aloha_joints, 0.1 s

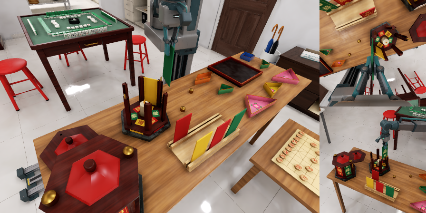R joints -68 109 173 159 0 -109 -18, 333 694 344, 0 0 -100, 100 -7 0, 3. Torso joints 605. Base. Camera 574 1157 577, -31 -65 -69, -92 39 5
[-1.184, 1.901, 0.173, 0.159, 0.000, -1.902, -0.318, 0.03, 0.605, 0.000, 0.000, 0.000]

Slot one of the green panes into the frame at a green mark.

[-1.169, 1.878, 0.170, 0.156, 0.000, -1.879, -0.228, 0.00, 0.605, 0.000, 0.000, 0.000]
